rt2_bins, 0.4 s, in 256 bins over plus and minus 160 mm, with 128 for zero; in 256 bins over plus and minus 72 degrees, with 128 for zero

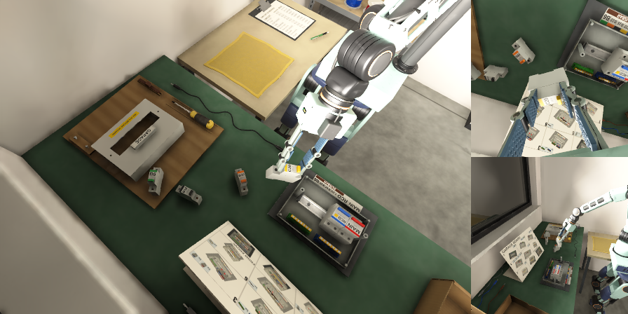R 547 39 235, 43 5 -90, -55 81 -22, 43. Base. Camera 830 46 755, -36 -23 -91, -63 77 6

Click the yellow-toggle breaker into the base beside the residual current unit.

0 118 175 122 128 137 168 193 128 128 128
